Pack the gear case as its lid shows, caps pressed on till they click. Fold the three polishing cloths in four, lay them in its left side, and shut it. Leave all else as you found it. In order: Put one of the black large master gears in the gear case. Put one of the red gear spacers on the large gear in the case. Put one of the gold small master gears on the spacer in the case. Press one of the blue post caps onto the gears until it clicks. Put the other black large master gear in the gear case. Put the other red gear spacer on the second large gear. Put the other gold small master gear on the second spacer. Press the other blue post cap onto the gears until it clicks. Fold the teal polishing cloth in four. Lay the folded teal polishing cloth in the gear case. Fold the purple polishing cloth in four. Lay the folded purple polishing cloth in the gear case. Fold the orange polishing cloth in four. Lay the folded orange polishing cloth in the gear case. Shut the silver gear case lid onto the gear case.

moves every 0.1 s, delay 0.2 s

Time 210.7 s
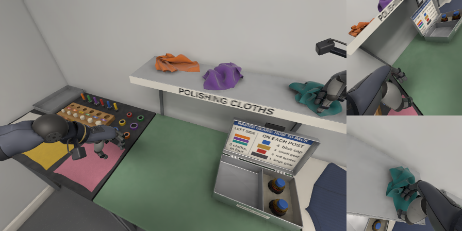C543 R617570343496600496561506579030t515525624i524572626m506569625r490540566l479539560e635516251 L448617332500600500431501428046t515484624i523423626m506422625r490460566l478460559e371557263 E500543

R500498499501500498500
R499496499502500498500
R498495498503500498500i499499500
R498497498503500498500i499497499
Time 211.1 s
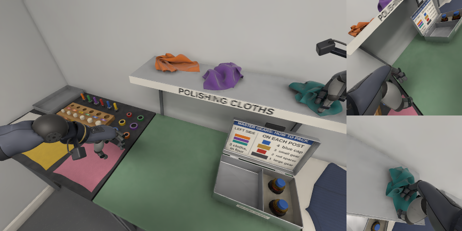C543 R617570342498600497562504579031t515525624i525572626m506569625r490540566l479539560e635516249 L447617332500600500431500428046t515484624i523423626m506422625r490460566l478460559e371557263 E500543

R498499498502500498500
R498500498502500498500
R498500497503500498500i500499500
R497500496503500498500
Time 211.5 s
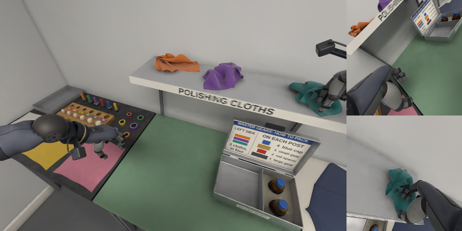C543 R616568342501600501561498579029t515525624i524570625m506569625r490540566l479539560e635516248 L447617332500600500431501428046t515484624i523423626m506422625r490460566l478460559e371557263 E500543

R496500496503500498500
R496500496502500498500
R498500497501500498500
hold
